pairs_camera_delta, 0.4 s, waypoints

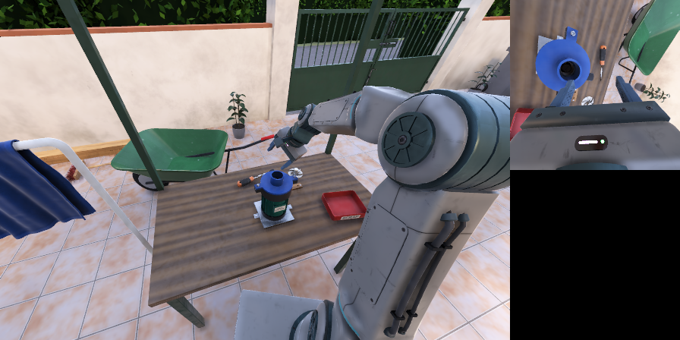R 86 -48 710, -36 43 83, -56 -81 17, 78. Base. Head 7 42. Camera 750, 0 -74 -67

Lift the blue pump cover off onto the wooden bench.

position x=+14 y=+33 z=-12 rotation rx=-14.0 ry=+11.4 rz=+48.7 | base forward=+0 left=+0 turn_left=-0.1 | head pan=-0.1 tilt=+0.0
